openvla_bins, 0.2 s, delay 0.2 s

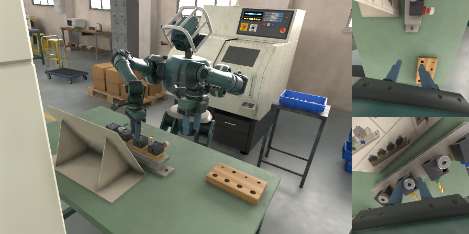R -177 72 1043, -5 91 41, -54 -37 75, 36. L 55 43 853, -6 91 41, 71 -25 66, 46. Base. Camera 631, 6 -91 -41

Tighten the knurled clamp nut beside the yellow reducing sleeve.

128 128 128 133 48 92 83 128 128 128 128 128 128 106 128 128 128
